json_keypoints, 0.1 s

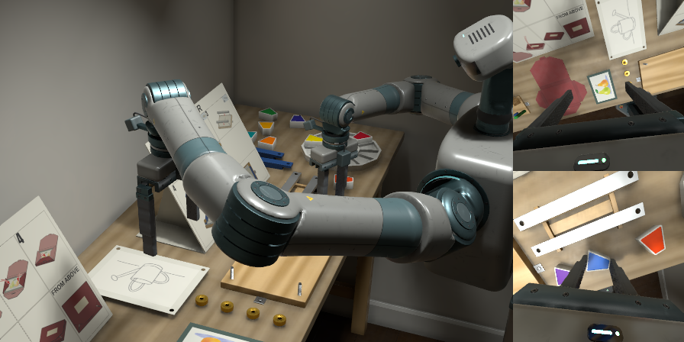R 474 -230 25, 0 0 -100, -36 -93 0, 53. L 515 424 278, 0 0 -100, 0 -100 0, 128. Base. Camera -204 1402 1052, 43 -77 -47, -87 -49 2
{"right": {"points": [473.9, -229.4, 144.6, 487.0, -195.7, 24.5, 460.8, -263.6, 24.7]}, "left": {"points": [514.9, 424.2, 398.2, 514.7, 350.0, 278.3, 514.5, 498.0, 278.0]}, "base": [0.0, 0.0, 0.000]}

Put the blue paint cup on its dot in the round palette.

{"right": {"points": [475.8, -237.9, 178.2, 486.9, -205.7, 58.1, 464.4, -270.8, 58.3]}, "left": {"points": [514.6, 424.1, 398.2, 514.6, 349.9, 278.3, 514.4, 497.9, 278.2]}, "base": [-0.2, 0.0, 0.000]}
